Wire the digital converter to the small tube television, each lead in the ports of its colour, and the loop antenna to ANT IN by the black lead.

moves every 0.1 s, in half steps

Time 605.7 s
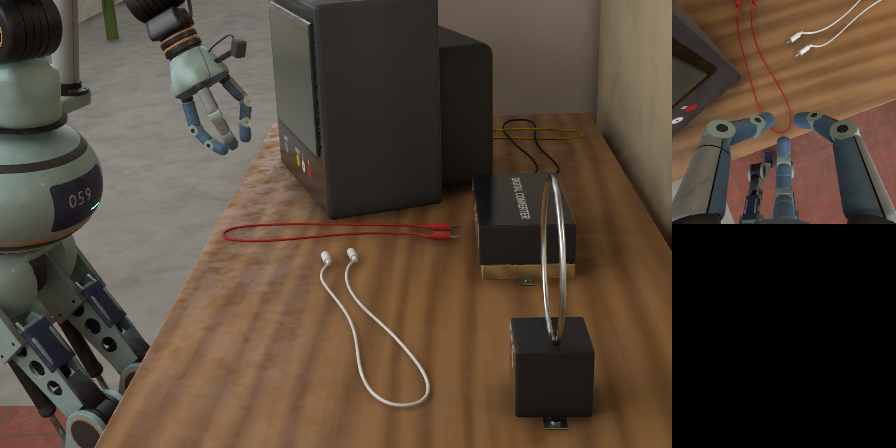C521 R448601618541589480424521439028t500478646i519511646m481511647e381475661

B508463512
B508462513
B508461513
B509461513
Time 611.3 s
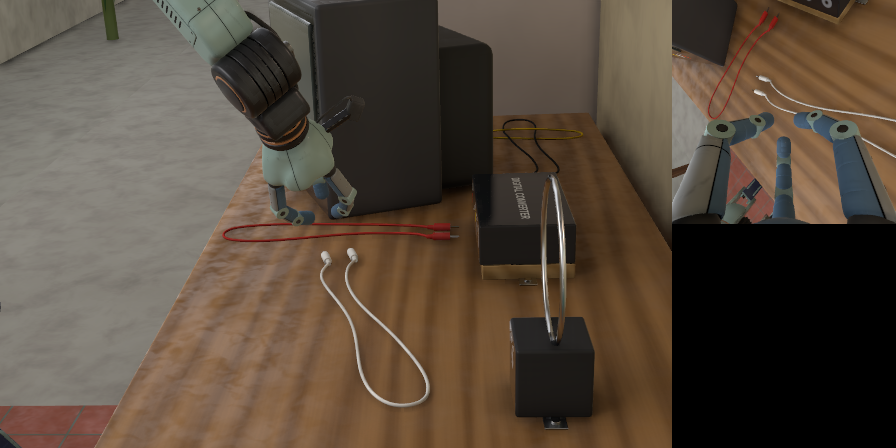C521 R483605551519581556504557418028t500478646i519511646m481511647e410494533

R533496539516472515500
R533498539518472514500
R526498539518472514500
R520498538520472514500
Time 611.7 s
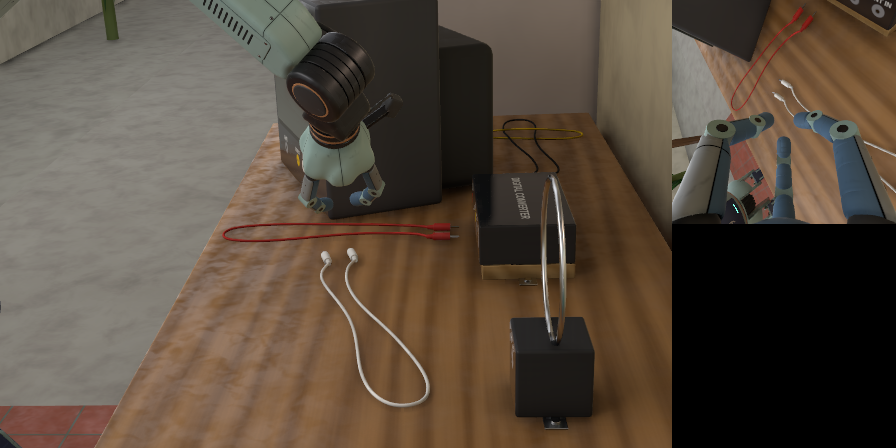C521 R489604560497574567514567427028t500478646i519511646m481511647e422507533

R513496536522474513500
R508496533522474513500
R503498530521474511500
R500498525518478508500
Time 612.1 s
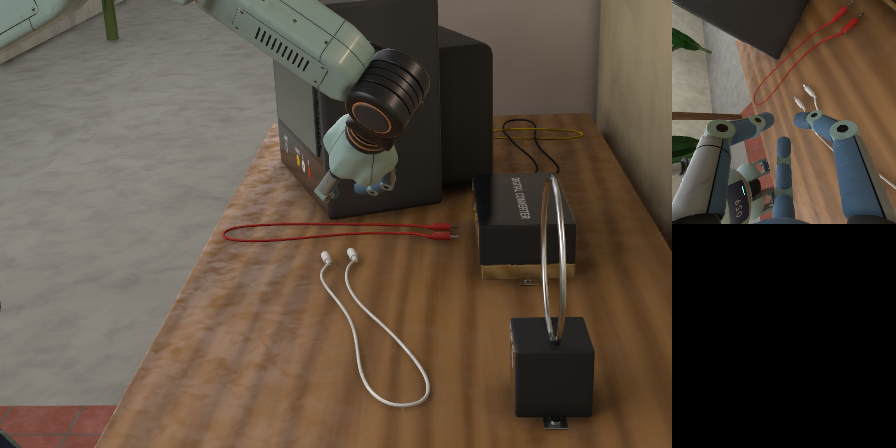C521 R490603568476562575520579441028t500478646i519511646m481511647e431522533

R498498515514484507500
R498498507507490504500
hold
hold
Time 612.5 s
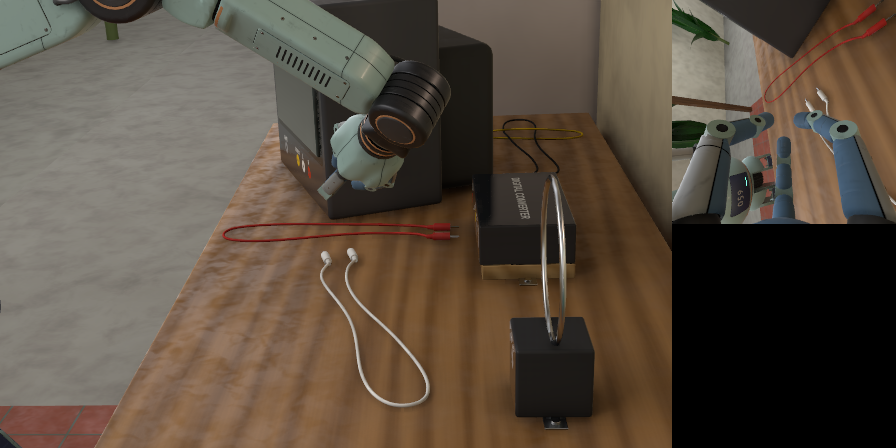C521 R490602570467556576522583448028t500478646i519511646m481511647e433528534

R500530500502502500500
R498562500502504500500
R498588499500504500500
R496596499500506500500
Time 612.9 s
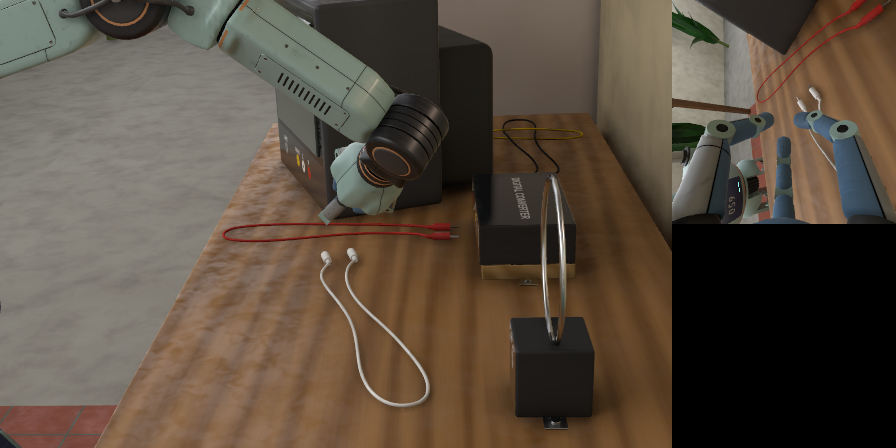C521 R490614570469556577521583448028t500478646i519511646m481511647e435534533

R496586499
R496566499500504500500
R498534500
hold
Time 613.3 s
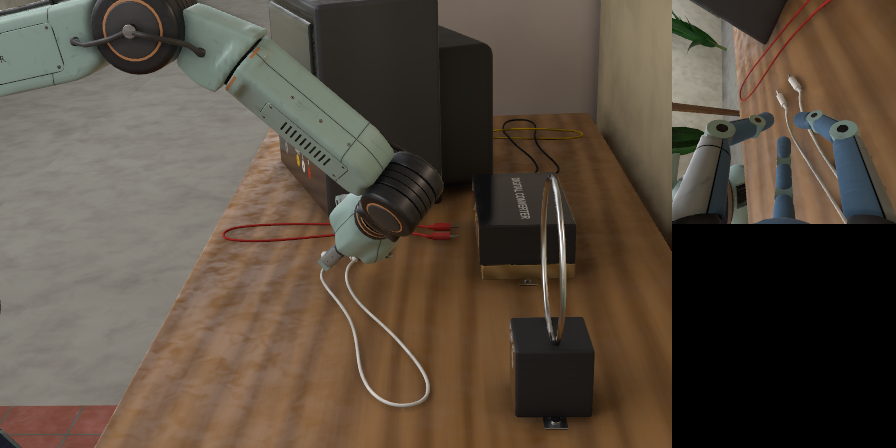C521 R489628570471555578519583448028t500478646i519511646m481511647e438542532

hold
hold
R493502522500494498500
R485506545500490498500
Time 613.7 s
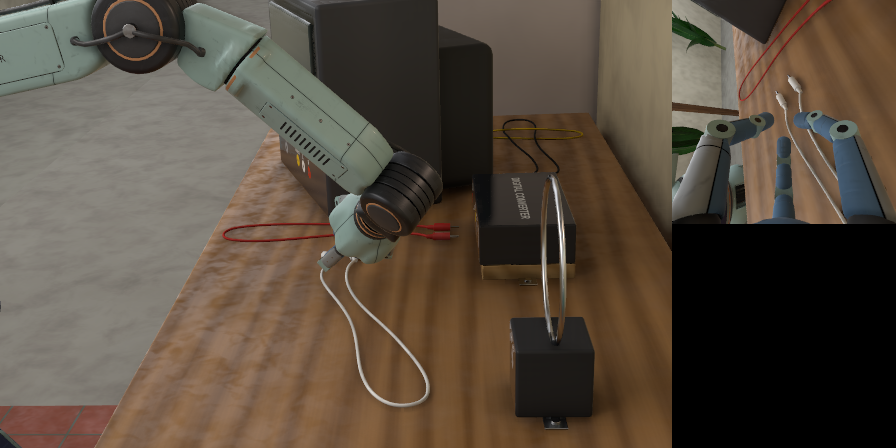C521 R488628571470556578521583448028t500478646i519511646m481511647e438541533

R480510559498488500500
R480512561498486500500
R486516543500490500500
R493520522500496500500
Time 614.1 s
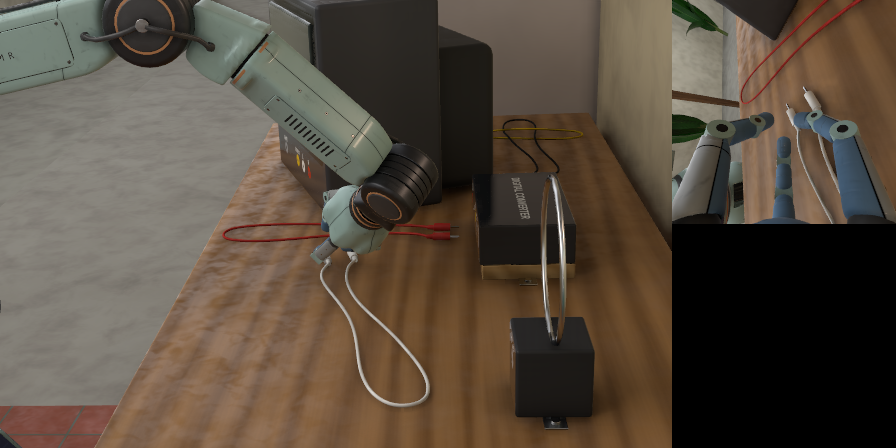C521 R484631583464556574525583450028t500478646i519511646m481511647e439542540

R498522509
R500522502
R500514500
hold
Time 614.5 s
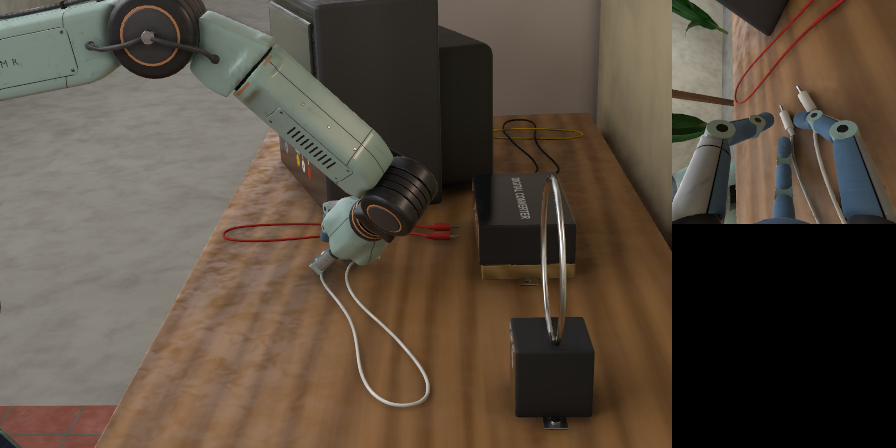C521 R484635584463556574525583450028t500478646i519511646m481511647e439545541

hold
hold
R500504500
R500506500
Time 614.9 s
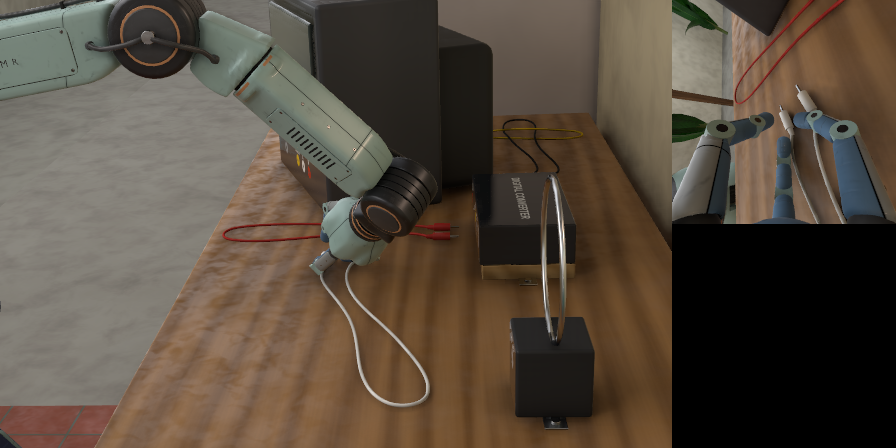C521 R484635584463556574525583450028t500478646i519511646m481511647e439545541

hold
R500502500
R500502500
hold
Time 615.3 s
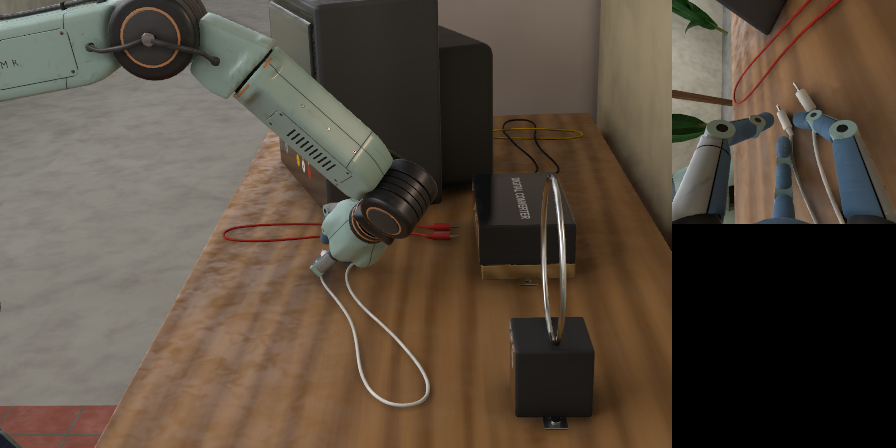C521 R484636584463556574525583450027t500478646i519510646m481511647e439545541

Ri501502501
R500494500500498500500
R499484502m500501500
R497486505500496500500
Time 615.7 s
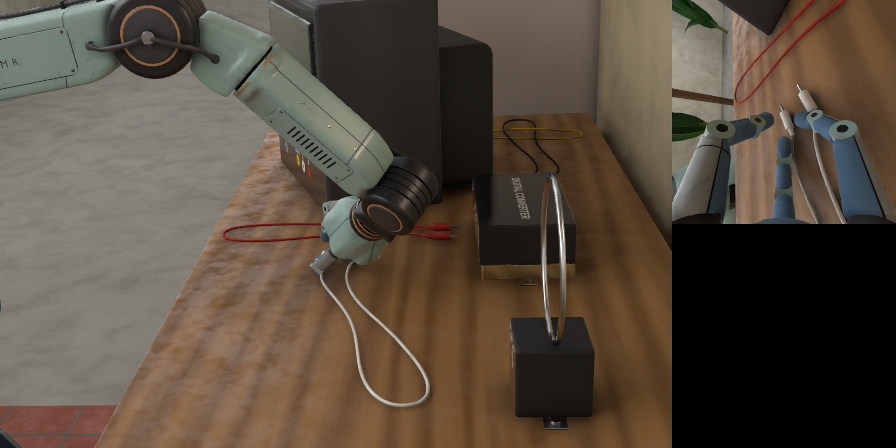C521 R484634584463556574526583450028t500478646i519511647m481511647e439544541

R498498507500494500500
R497510505
R499516502i500500499
R500512500
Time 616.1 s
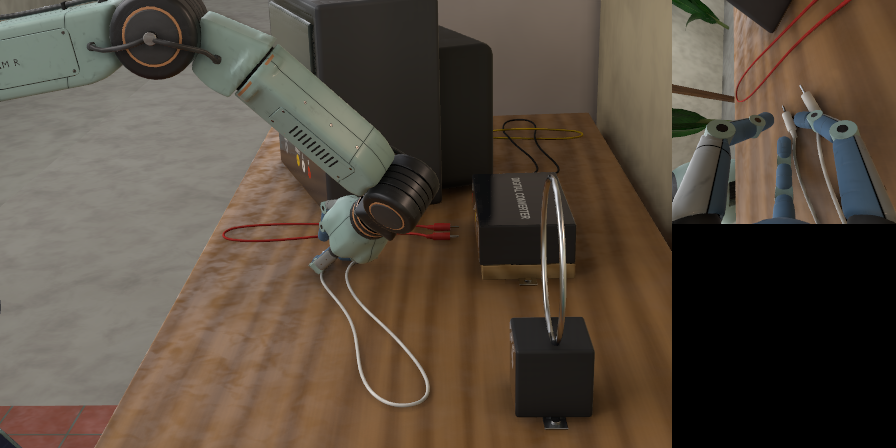C521 R483635585461556573527583451028t500478646i519511647m481511647e439546542

hold
R500504502
Ri501503501
hold
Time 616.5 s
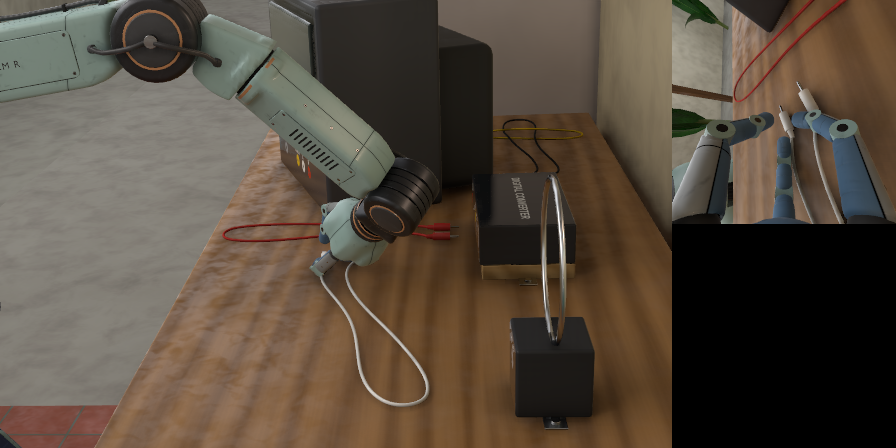C521 R483636585461557573528582451027t500478646i518509646m481511647e440546542

Ri501504502
R500506500
R500510500t500506500i495500501m506496500
Rt500504500i498501500m502499500
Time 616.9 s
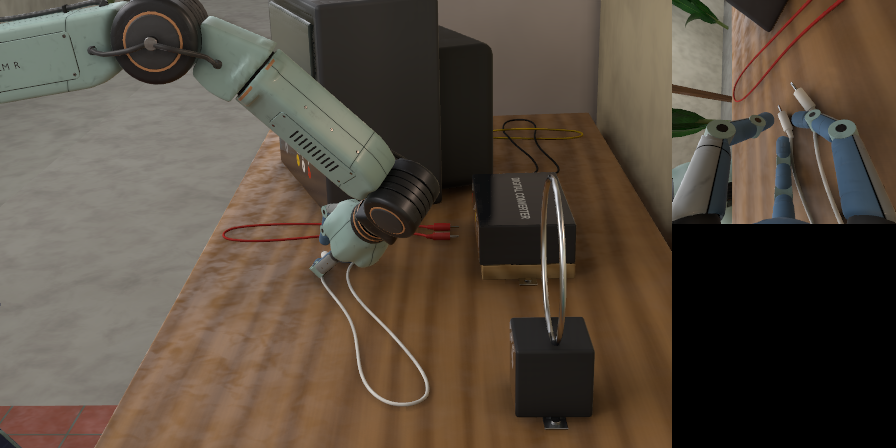C521 R483636585461557573528582451025t500479646i518508646m482509647e440547542

Rt500504499i494499498m507498498
Rt500507497i489496495m511495495
Rt500508497i488496495m512495495
hold
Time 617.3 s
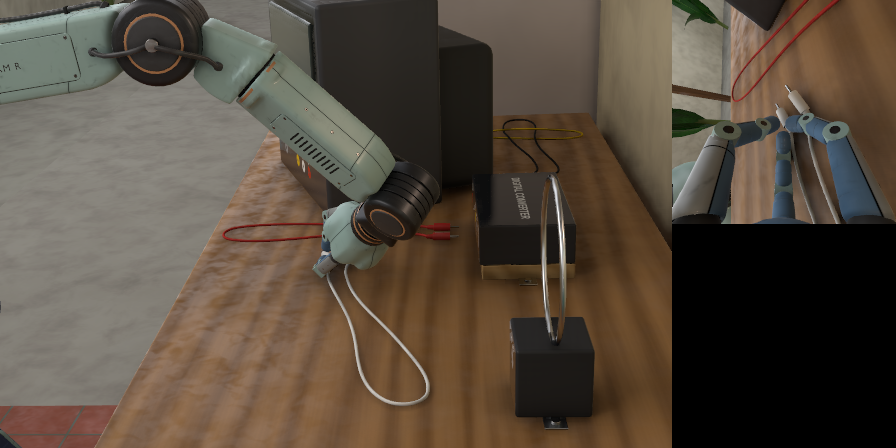C521 R483637585461557573527582451006t500488644i509504643m491504643e440547542

Ri495499498m504498498
Rt500502499i495499498m505498498
Ri494499498
Rt500502500
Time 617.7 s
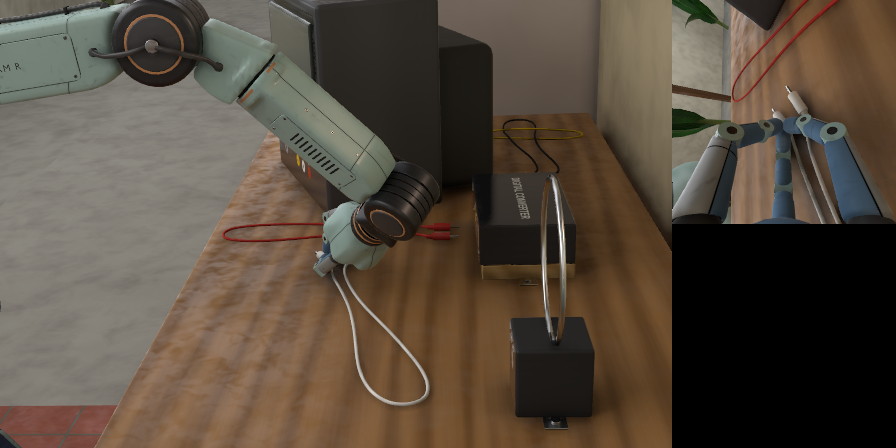C521 R483637585461556573527583451002t500490643i508503643m492504643e440547542

Ri494499498
Rm506498498
Rt500503499i493498497
Rm507497497
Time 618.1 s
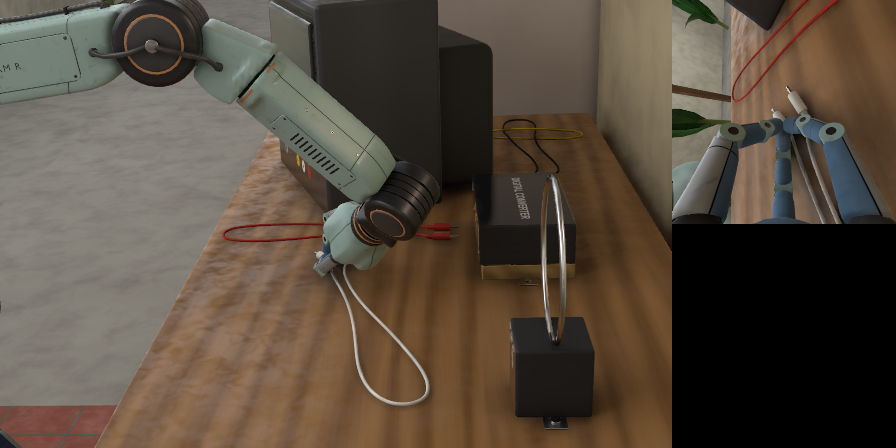C521 R483637585461556573527583451001t500491644i508503644m492503644e440547542

Rt500503499
Rt500503499
Ri492498497
hold
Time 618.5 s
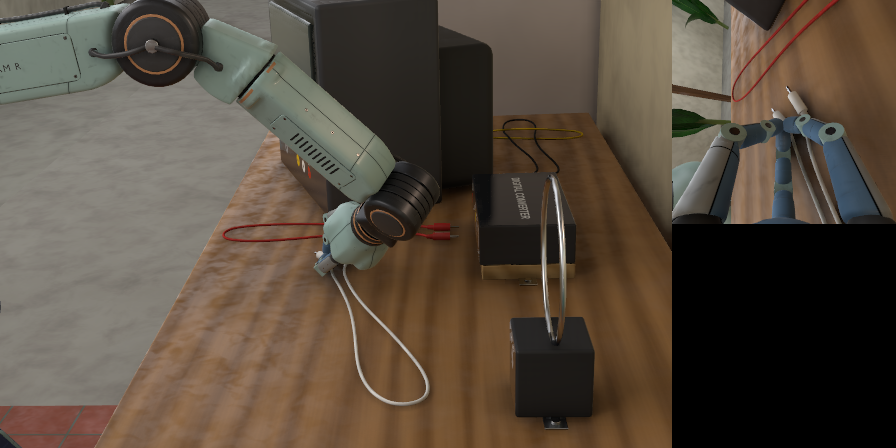C521 R483637585461556573527583451001t500492644i508502644m492503644e440547542

Rm507497496
Rt500504498m508497496
Ri492498496
hold
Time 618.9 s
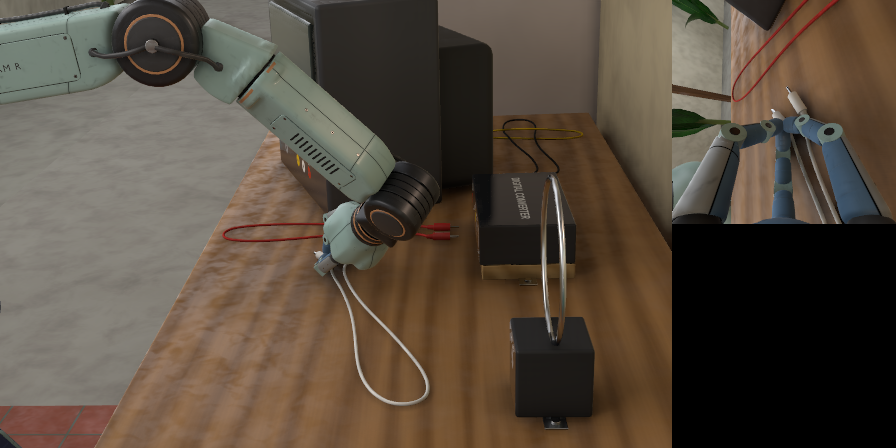C521 R483637585461556573527583451000t500492644i508502644m492503644e440547542

hold
hold
hold
hold
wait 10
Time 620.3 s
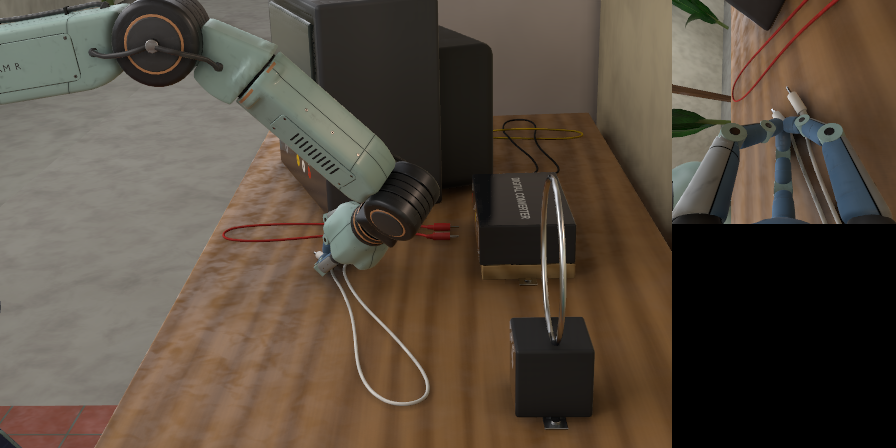C521 R483637585461556573527583451000t500492644i508502644m492503644e440547542

hold
hold
hold
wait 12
R500496500
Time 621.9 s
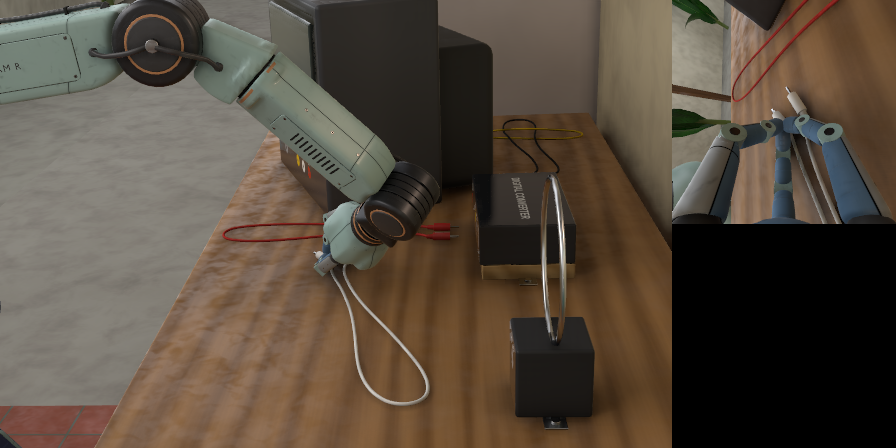C521 R483637585461556573527583451000t500492644i508502644m492503644e440547542

R500490500
R500482500
R500476500
R500470500
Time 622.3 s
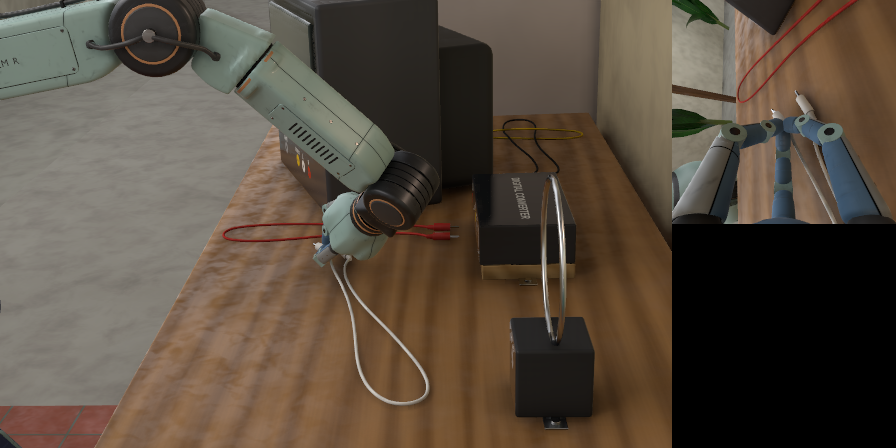C521 R483633585461556573527583451000t500492644i508502644m492503644e439544542

R500468500
R500468500
R500472500
R500484500
